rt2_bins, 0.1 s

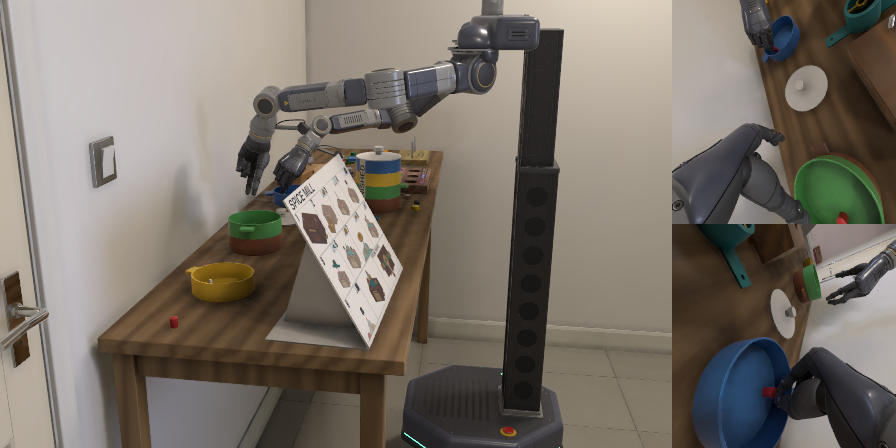R 649 -1 42, 51 -1 -86, 4 100 1, 0, tips 15 40 124, 17 51 125, 7 44 69, -10 41 61, -21 40 56. L 632 372 141, 14 40 -91, -36 87 33, 96, tips 15 12 123, 24 -105 125, 7 -106 125, -10 -40 66, -22 -39 59. Base. Camera 87 2171 596, 17 -94 -28, -98 -18 0

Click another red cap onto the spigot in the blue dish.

0 128 128 126 127 128 128 255 128 129 128 128 127 128 128 128 127 128 128 127 128 128 127 128 128 128 128 128 128 0 128 128 128 128 128 128 128 128 128 128 128 128 128 128 128 128 128 128
